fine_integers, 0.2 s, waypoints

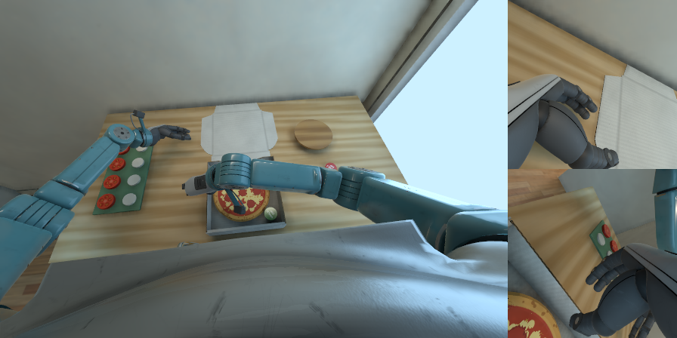R 335 124 892, 33 4 -94, -2 100 3, 46, tips 15 16 124, 21 77 126, 4 77 125. L 581 205 873, 3 -91 -42, -81 -27 52, 60, tips 15 -9 124, 21 -84 125, 4 -84 125. Base. Camera 110 -7 1415, 47 -5 -88, -11 -99 0
33519,12426,89213,-218,28050,487,4594,1493,1639,12447,2098,7746,12561,375,7721,12513,58055,20525,87337,18462,-9214,6264,5986,1536,-930,12441,2112,-8424,12528,412,-8410,12508,0,0,0

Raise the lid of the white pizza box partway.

33554,12524,88821,-216,27996,543,4578,1491,1563,12450,2091,7672,12560,372,7713,12518,58066,20527,87361,18461,-9214,6264,5981,1543,-992,12428,2110,-8402,12508,417,-8416,12503,16,-27,2
